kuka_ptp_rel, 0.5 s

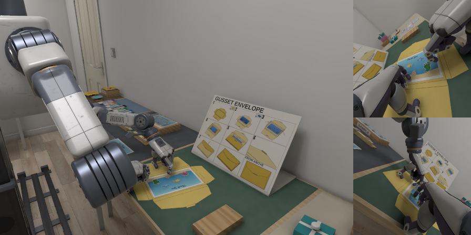R joints 10 55 -86 122 -47 -70 104, 314 -185 17, 34 1 -94, 94 4 34, 37, tips 15 11 113, 15 83 114, 6 44 75, -9 40 66, -21 39 60. L joints 28 3 -59 76 43 -54 -29, 440 -147 6, 2 -5 -100, -20 98 -5, 37, tips 15 -11 113, 15 -82 114, 6 -44 74, -10 -40 66, -21 -39 60. Torso joints 808. Base. Camera -2 -882 547, 54 77 -34, 81 -58 -2

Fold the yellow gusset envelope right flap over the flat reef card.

R: PTP_REL {A1 0.06, A2 -0.47, A3 0.18, A4 -0.72, A5 0.15, A6 0.33, A7 0.04}
R: GRIP(37.9)
R: SET_thumb({thumb_x 0.2, thumb_y -1.1, thumb_z 0.3})
L: PTP_REL {A1 0.07, A2 -0.05, A3 0.02, A4 -0.15, A5 0.11, A6 0.01, A7 -0.09}
L: GRIP(37.3)
L: SET_index({index_x -0.9, index_y 0.4, index_z 0.7})
